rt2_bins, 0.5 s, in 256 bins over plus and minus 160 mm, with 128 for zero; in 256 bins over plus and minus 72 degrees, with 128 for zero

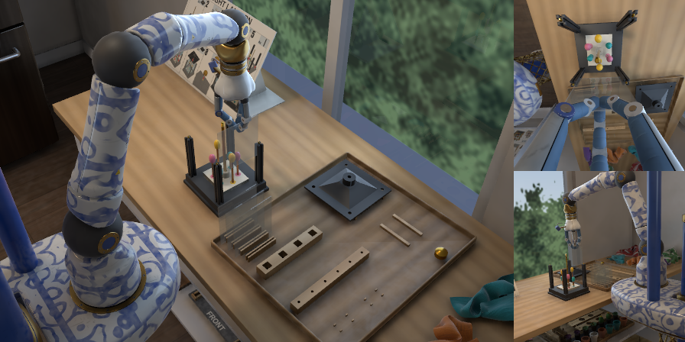R 484 112 255, -1 -5 -100, 84 -54 2, 0, tips 0 -7 147, 7 3 146, -9 6 147. Base. Camera -152 -791 1135, 45 58 -68, 79 -61 0

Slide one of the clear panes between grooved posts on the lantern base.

0 128 128 77 128 128 128 255 128 128 128 128 128 128 128 128 128 128 128 128
